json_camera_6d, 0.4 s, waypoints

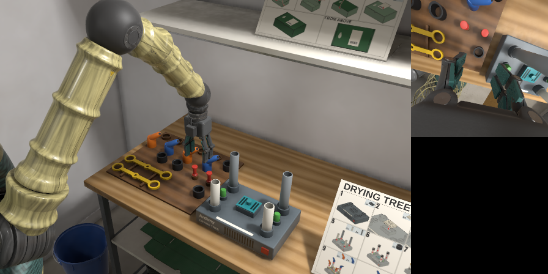R -25 56 1368, 1 85 53, 83 29 -47, 64. Camera 988, 0 -84 -54
{"arm": {"position": [-0.025, 0.056, 1.368], "rotation": [0.556, -0.447, 0.701, 0.831, 0.291, -0.474], "gripper": 0.064}}

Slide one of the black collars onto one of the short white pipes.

{"arm": {"position": [-0.026, 0.193, 1.456], "rotation": [0.556, -0.448, 0.700, 0.831, 0.296, -0.470], "gripper": 0.064}}
